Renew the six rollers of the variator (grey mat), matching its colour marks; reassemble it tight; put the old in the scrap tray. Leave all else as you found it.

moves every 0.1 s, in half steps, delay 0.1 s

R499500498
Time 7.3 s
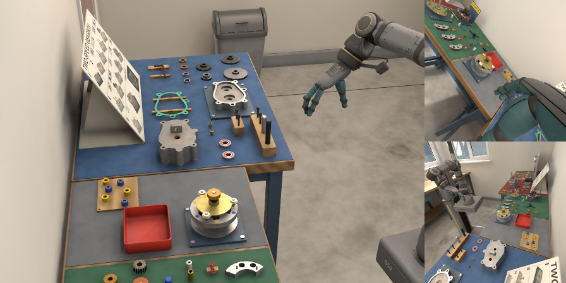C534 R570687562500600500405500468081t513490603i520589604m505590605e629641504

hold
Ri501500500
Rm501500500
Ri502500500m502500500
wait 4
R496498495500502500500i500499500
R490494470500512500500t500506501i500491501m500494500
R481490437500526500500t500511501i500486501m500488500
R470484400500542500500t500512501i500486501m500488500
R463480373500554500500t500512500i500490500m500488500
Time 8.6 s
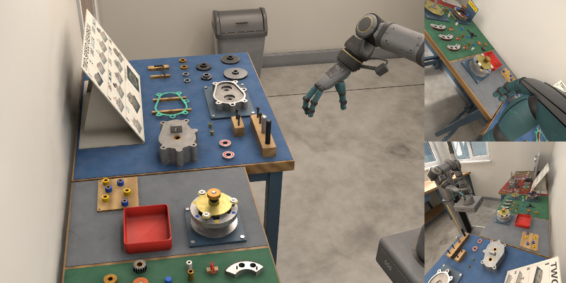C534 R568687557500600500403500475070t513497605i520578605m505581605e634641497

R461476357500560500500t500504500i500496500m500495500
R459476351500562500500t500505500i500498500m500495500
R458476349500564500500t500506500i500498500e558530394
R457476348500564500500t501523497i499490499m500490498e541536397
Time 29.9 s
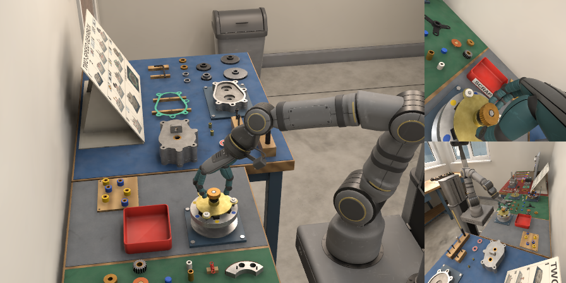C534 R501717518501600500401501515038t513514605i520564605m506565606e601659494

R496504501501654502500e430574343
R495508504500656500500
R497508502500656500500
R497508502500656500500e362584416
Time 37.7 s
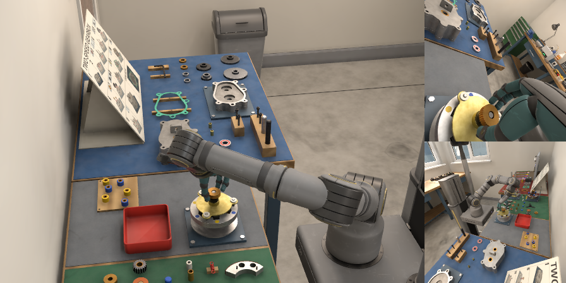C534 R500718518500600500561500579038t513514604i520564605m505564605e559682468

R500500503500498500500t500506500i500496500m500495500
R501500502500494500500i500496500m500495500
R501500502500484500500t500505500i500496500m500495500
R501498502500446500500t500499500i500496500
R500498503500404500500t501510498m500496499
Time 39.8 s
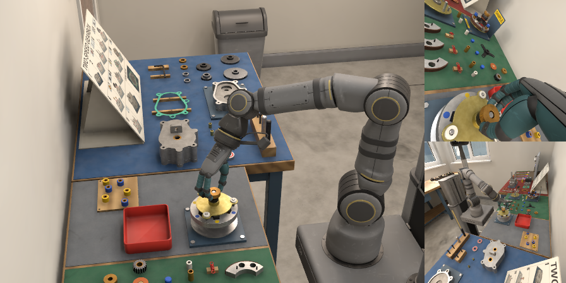C534 R500717518501600501432501426024t512521604i520558605m505558605e588654516

R498498501497344500500
R500498503497344500500t501524492i498489497m500488496
R501498502499344498500t501521493i499490497m500489496e390536520
R501498502499352498500t500519494i499492498m500491497
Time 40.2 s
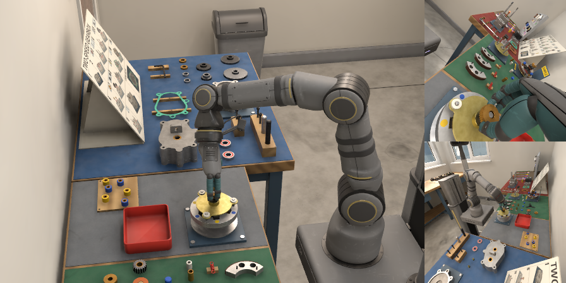C534 R500717518499600501508501400024t513521604i520558605m505557605e568656519

R501498502499390498500t500516495m500492497
R501498502499434498500t500515496i499494499
Rt500514496m500493498
Rt500516496m500492498
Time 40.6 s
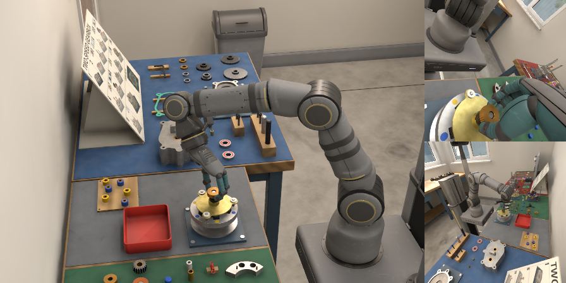C534 R500717518499600500568500427024t512520604i520557605m505557605e556661521

hold
Ri499493498
Rt501512497i499495499m500494498
R500500500500504500500t500504499i500498499m500498499
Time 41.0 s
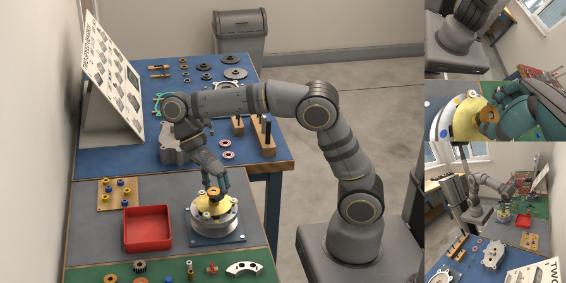C534 R500717518500600500570500429025t512520604i520557605m505558605e556661521

R500500500500516500500t500499500i500501500m500501500
R498500501500554500500t500499500i500502500m500501500
R498500501500596500500t500499500i500502500m500502500
R500500503500628500500t501498500i500503500m500503500
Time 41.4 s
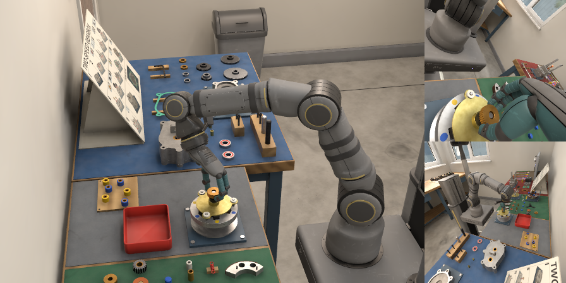C534 R500717518500600501553501415029t512518604i520560605m505560606e559660521

R501498502500646500500t501495500i500505500m500505500
R501498502497652500500
R500498500497654500500t500497500m501503500
R498498501497654500500
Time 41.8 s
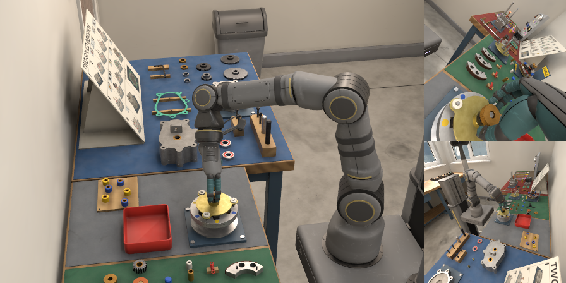C534 R500717518500600501478501402038t512514604i520564605m505564606e575655519

R498498501498654501500
R498498501498654501500
R498498501500654503500
R498498501500656503500
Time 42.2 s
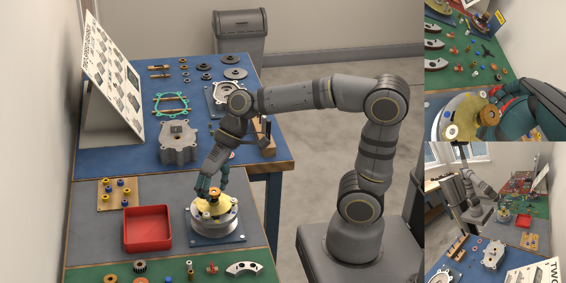C534 R501718518502600501414502450038t512514604i520564605m505565606e594654513

R497498500500654503500e560524403
R496496501501654504500
R496498501500654503500
R496500501500656503500e461544357
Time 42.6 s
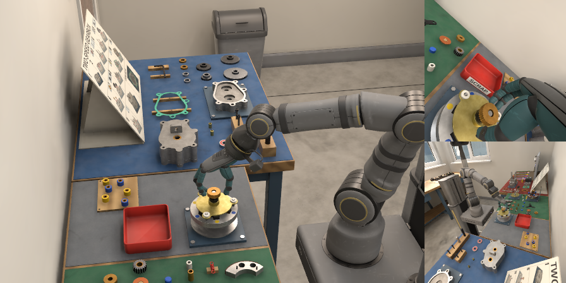C534 R501717518501600500404501528038t512514604i520564605m506565606e602658497

R496504501501656502500
R496506501501658502500
R497506502501658502500e384560394
R497506502501656502500
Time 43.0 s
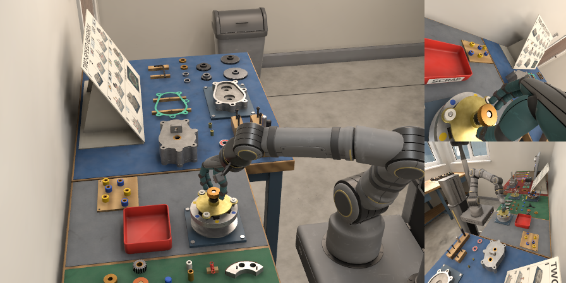C534 R500717518500600500456500590038t512514604i520564605m506565606e590666477

R498506501500656500500
R498506501499656498500
R500504503499648498500
R500504503499610498500
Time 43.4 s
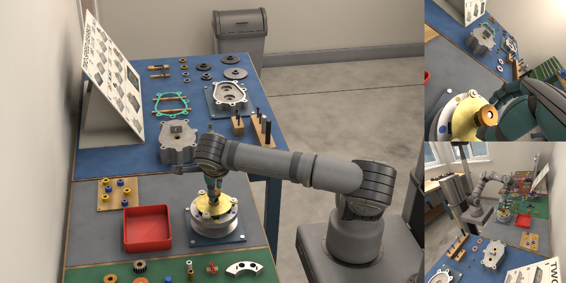C534 R500717518499600500536500593038t512514604i520564605m506565606e568676469

R500502503
hold
hold
hold
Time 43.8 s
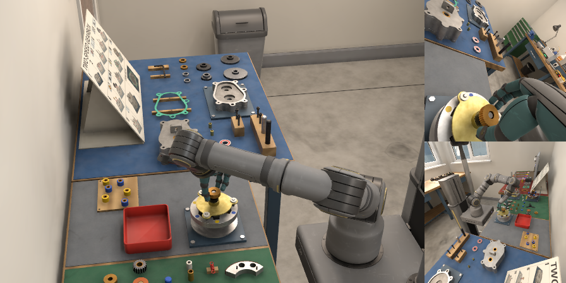C534 R500717518500600500560500580038t512514604i520564605m506565606e560679470

hold
Rt500504500i500498500m500497500
Rt500506500i500495500m500494500
R500500503500496500500
R500500503500484500500t500505500i500496500m500494500
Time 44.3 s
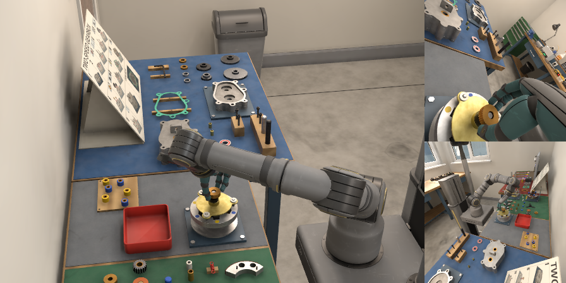C534 R500717518500600500560500580031t513517605i520561605m505561606e560679470

R500498503500446500500t500501500i499500500m500499500
R501498502500404500500t501515496i499494499m500493497
R500498500500372500500t504534486i498485496m499485493
R501498502500356500500t506545475i498478492m499478489
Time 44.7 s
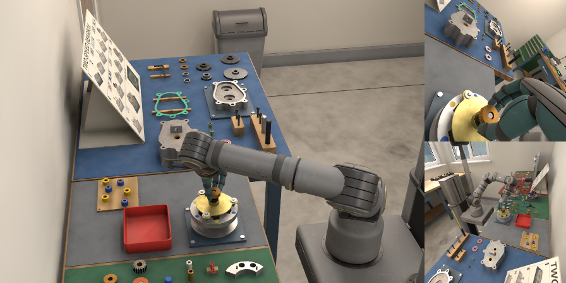C534 R500717518499600499534501594025t514520604i520558605m505558605e566676469

R500498503502348499500t504541477i498480492m499480490e643440551
R500498503503346500500t503539480i497480493m498480491
R498498501503346500500t502535484i496484495m497483493
R500498503501346502500t501528489i497487496m499486495
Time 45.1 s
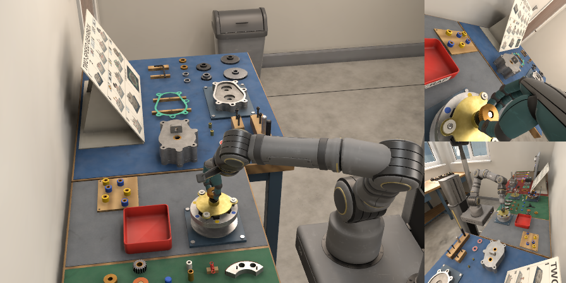C534 R500717518500600499456501590023t514522604i520557605m505557605e588667476

R500500503500346500500t499520494i499490498m500490497e573450635
R500500503500346500500t498513497i499494499m500493498
R500500503501346502500t498509498i499495499m500494498
R500502503501346502500t498506498i499496499m500495498
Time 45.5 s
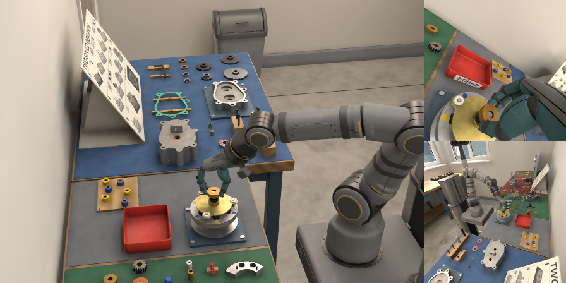C534 R500717518501600499402501519025t514521604i520559606m506559606e602657500

R500502503501346502500t498504499i500497499m500496499
R497500502500346500500i500496499
R498500501498344501500t499509498i499493499m500492498
R498498501497344502500t500518495i499489498m499488496
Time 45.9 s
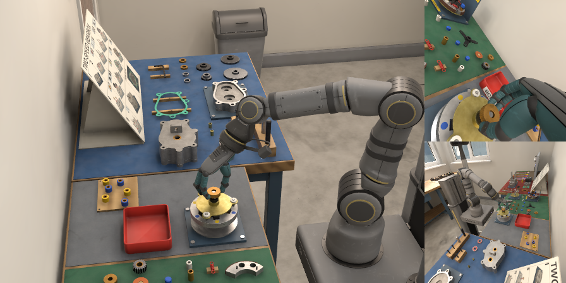C534 R500717518502600501419502442026t513521604i520559605m505559606e593654515

R498498501497344502500t501526491i498486496m499484494
R498498501496344501500t501525491m500485494
R498498501497344500500t501523492i498489496m500487495
R500498503497344500500t501521493i499490497m500489496
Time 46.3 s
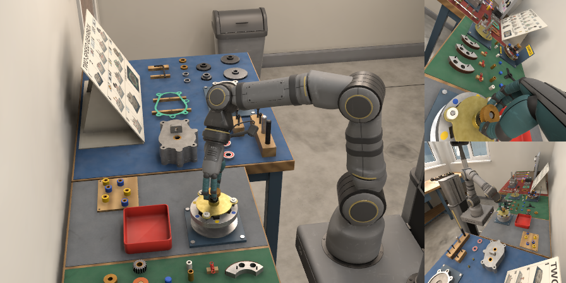C534 R500717518500600501477501403024t512521604i520557605m505558605e578654518

R500498503497344500500t501519494i499492498m500491497
R500498503498352497500t501517495
R498498501498390497500t500516495i499493498
Rt500515496m500492497
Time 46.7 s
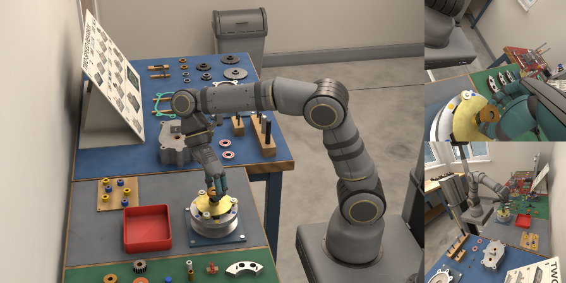C534 R500717518499600501560501420024t512521604i520557605m505558605e557660519

Ri499494498
R501498502499490498500t501518495i499493498m500491497
Rt501521493i498490497m499489496
Rt502524492i498489497m499487496
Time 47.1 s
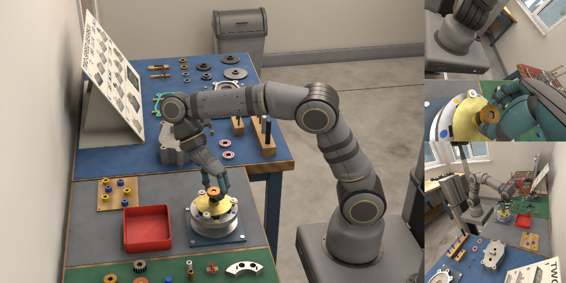C534 R500717518500600500570500429024t512521604i520557605m505558605e555661518

R500500500500500500500t502525491i498488497m499487495
Rm500487495
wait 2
R498498501499506498500t502522493i499490497m500489496
R500496500499516498500t500509498i500496499m500495499
R501496502500556500500t500499500i500501500m499500500
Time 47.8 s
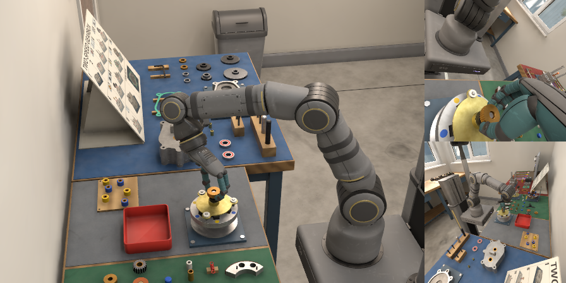C534 R500717518500600500570501429024t512521604i520557605m505557605e555661518

R501498502500598500500t500499500m500501500
R500498503500632500500t500499500i499502500m500502500
R498496501497650500500t501499500i499502500m500502500
R498496501497656500500t501496500i500505500m500504500
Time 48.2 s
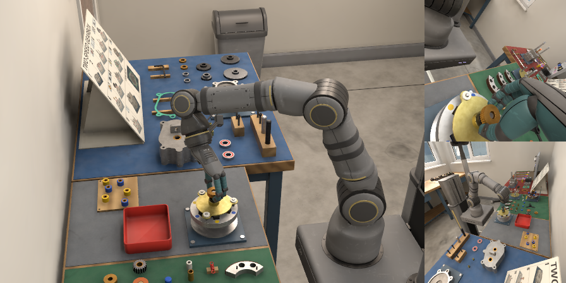C534 R500718518500600501528501404029t512518604i520559605m505560605e565657519

R498496501498658501500t501495500i500506500m500505500
R500496500498658501500i500504500
R500498500498658501500t500498500i500501500m501502500
R498498501498658501500
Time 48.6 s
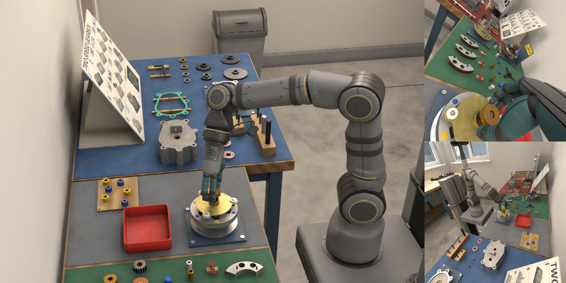C534 R500717518501600501457501410038t513514604i520565605m505564605e580654518

R498498501498658501500
R497496502500656503500
R496496501501656504500
R496496501501656504500e521524384
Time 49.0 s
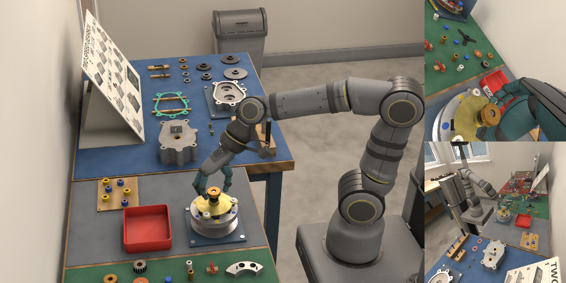C534 R501717518502600500402502482038t513514604i520564605m506565605e601656509

R494498499501658504500
R494500499501658504500
R496504501501660502500e429528388
R497504502501660502500
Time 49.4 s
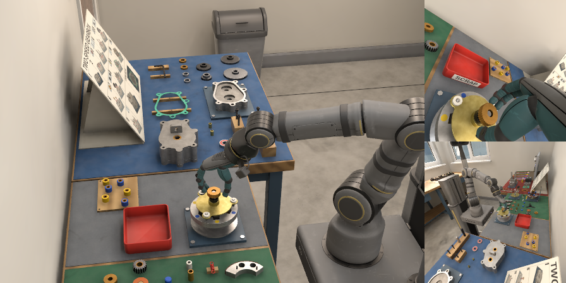C534 R501716518501600499420501560038t513514604i520564605m506565605e598660491

R497504502501660502500e383532420
R497502502501658502500
R498504501501658502500
R498504501502658499500
